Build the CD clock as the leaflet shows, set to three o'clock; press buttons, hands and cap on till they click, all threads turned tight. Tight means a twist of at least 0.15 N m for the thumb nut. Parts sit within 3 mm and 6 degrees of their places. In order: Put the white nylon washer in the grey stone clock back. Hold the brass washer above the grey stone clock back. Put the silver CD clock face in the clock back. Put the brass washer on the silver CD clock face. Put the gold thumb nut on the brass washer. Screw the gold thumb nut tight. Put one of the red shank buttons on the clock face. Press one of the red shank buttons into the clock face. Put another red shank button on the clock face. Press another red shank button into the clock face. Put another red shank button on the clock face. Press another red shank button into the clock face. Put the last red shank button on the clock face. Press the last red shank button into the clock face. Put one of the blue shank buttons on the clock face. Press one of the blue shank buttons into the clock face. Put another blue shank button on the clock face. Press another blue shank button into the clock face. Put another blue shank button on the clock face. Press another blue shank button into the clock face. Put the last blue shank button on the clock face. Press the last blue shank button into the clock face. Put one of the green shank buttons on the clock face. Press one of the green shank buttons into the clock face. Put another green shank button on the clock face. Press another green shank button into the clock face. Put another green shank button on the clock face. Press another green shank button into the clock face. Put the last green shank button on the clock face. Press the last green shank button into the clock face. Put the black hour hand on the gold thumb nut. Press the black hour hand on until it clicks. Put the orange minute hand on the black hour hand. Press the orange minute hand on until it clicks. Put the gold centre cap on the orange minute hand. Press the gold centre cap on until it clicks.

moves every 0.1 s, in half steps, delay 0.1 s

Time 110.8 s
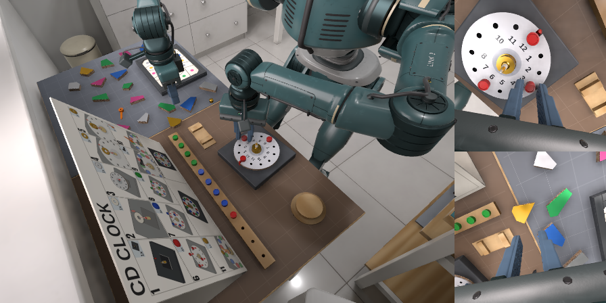C554 R456622386500600500458500591025e450553459 L505634358500600501404499527021e568576316

L500496500498500499500
hold
L500500500500500500486
hold
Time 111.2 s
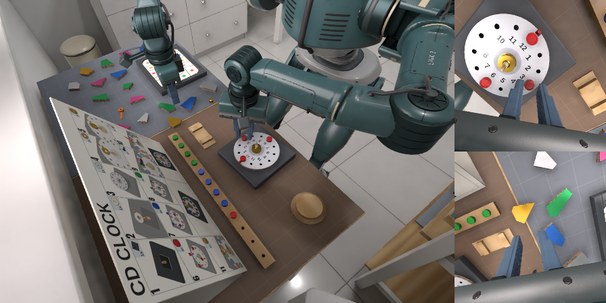C554 R456622386500600500458500591025e450553459 L505633358500600500404500527016e568576316

hold
hold
L500506500
L500516500
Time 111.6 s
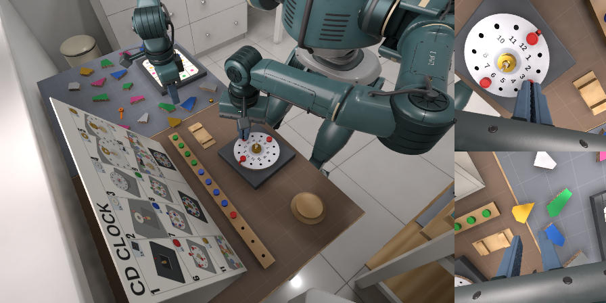C554 R456622386500600500458500591025e450553459 L505633358500600501404500527003e568576316

L500524500
L500532500
L500536500
hold
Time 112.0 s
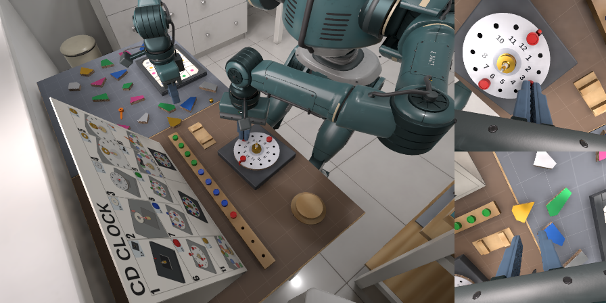C554 R456622386500600500458500591025e450553459 L505634358499600500404499527003e568576316

hold
L500512500
L499490493501500498522
L494480460
L487480422
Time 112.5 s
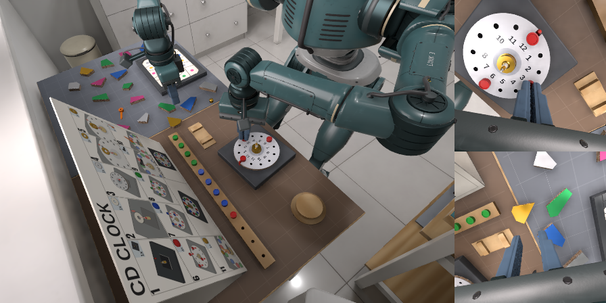C554 R456622386500600500458500591025e449553459 L505633357500600500404500527012e569575315

L482490393e531490485
L481496377e522492490
L480498375
L479500376
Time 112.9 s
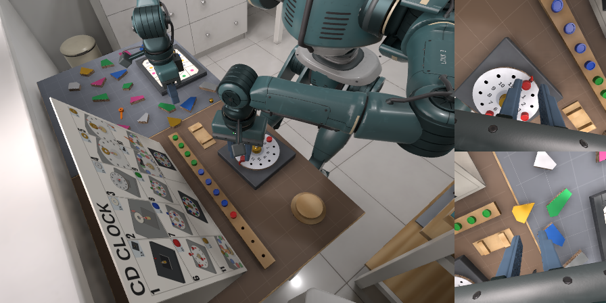C554 R456622386500600500458500591025e450553459 L501631334500600501404500527025e574574313

L481500386
L486506404
L488520429
L490530454
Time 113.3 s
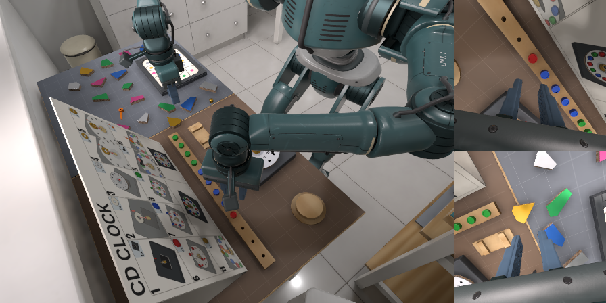C554 R456622386500600500458500591025e450553459 L497632311500600501404499527025e573576314

L495524478
hold
hold
hold
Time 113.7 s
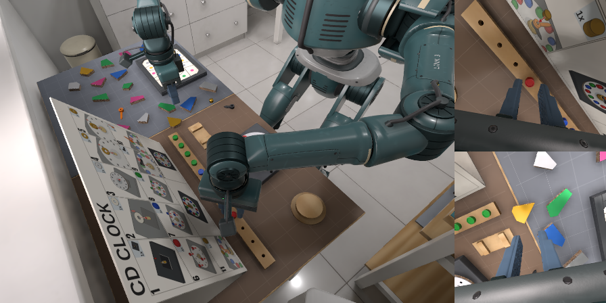C554 R456622386500600500458500591025e450553459 L496636306500600501404499527025e572577314

L500512500498498499500
L500522500
L500524500
L500520500
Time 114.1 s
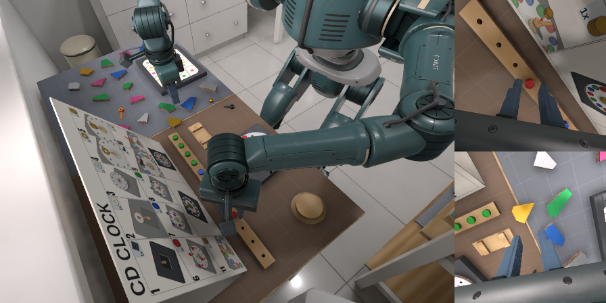C554 R456622386500600500458500591025e450553459 L496639306500600500403500526025e572579314

L502512501
hold
hold
hold
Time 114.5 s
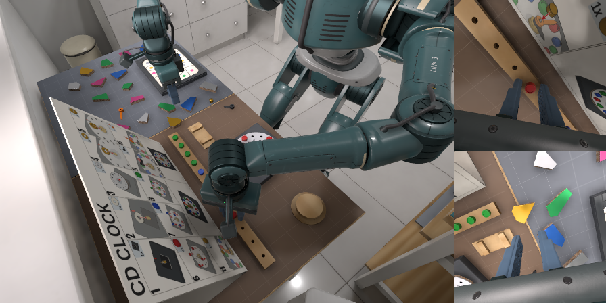C554 R456622386500600500458500591025e450553459 L497641306500600500403500526025e572579314

L498500499500500500475
hold
hold
hold
hold
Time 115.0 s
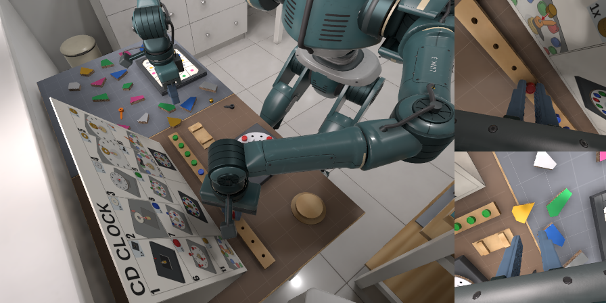C554 R456622386500600500458500591025e450553459 L496641306500600500403500526014e571579314

hold
L500482500
L503462503
L509446515
L520444529
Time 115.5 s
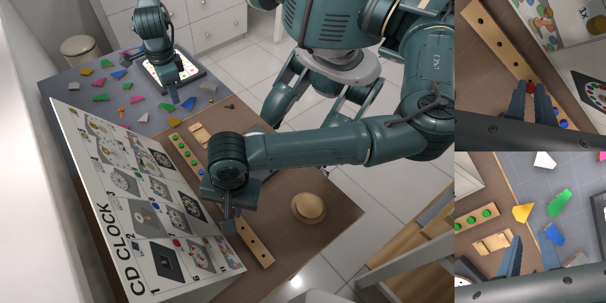C554 R456622386500600500458500591025e450553459 L497634308500600500403500526014e573576314

L539460555
L556484580
L561500589
L560502586
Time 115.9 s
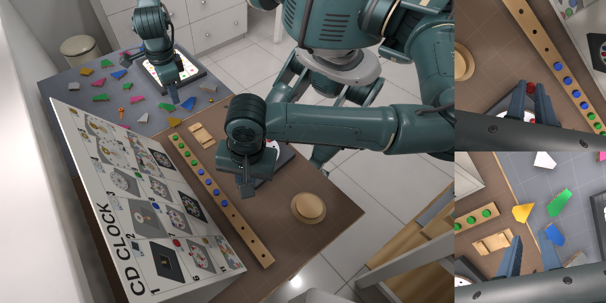C554 R456622386500600500458500591025e450553459 L508628322500600499403500526014e582574310

L554502579e535492491
L546504569e522496495
L538506557e517498497
Re501496498 L530508544e512502497
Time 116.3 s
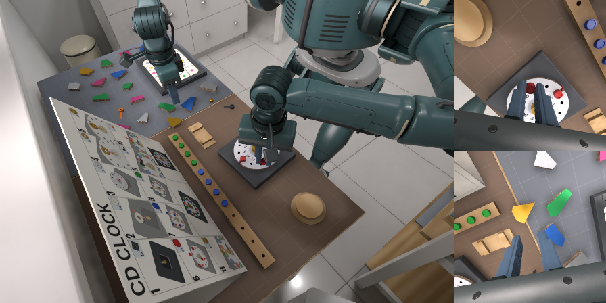C554 R456622386500600500458500591025e450554459 L518629337500600499403500526014e588573309

L517506525500500500500
hold
hold
hold
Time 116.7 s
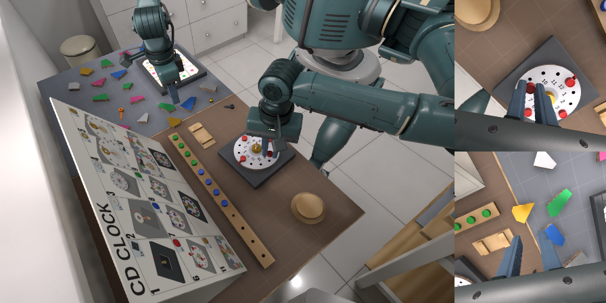C554 R456622386500600500458500591025e450553459 L520630340500600499403500526014e589573309

L499508497
L500516496
L502520496
L501518498502500501500
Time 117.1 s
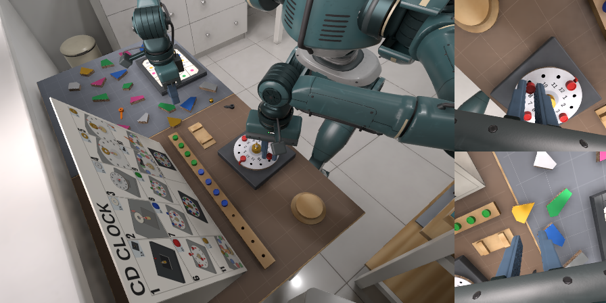C554 R456622386500600500458500591025e450553459 L520632340500600499403500526014e589574308

L500518500
L500516500
L500510500
hold
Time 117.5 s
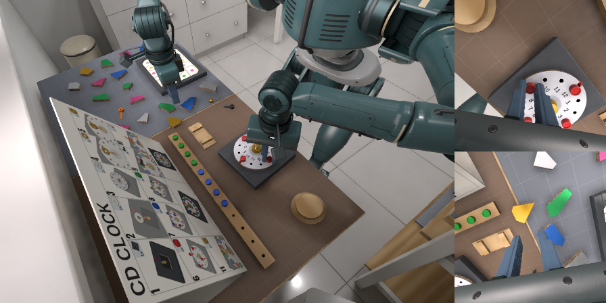C554 R456622386500600500458500591025e450553459 L520635340499600500403499526014e589576308

hold
L501504498501500498510
L501504498501500498507
hold
